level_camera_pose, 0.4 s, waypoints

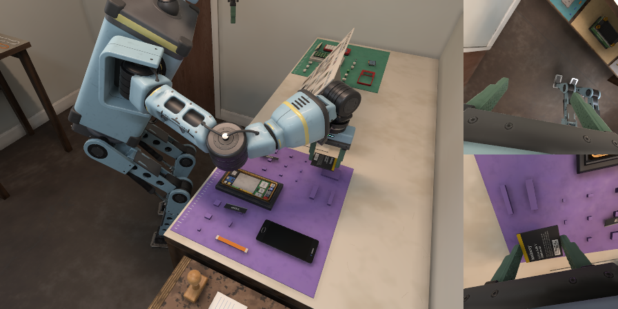R 275 624 657, 1 100 -1, -91 1 42, 67. L 6 481 1451, 0 100 0, 1 0 -100, 110. Base. Camera 689, 0 68 74, 100 0 0
R569656414501600499409501542067 L502620613500600500501500400110 B500500500

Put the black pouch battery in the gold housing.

R532656406500600500410500544065
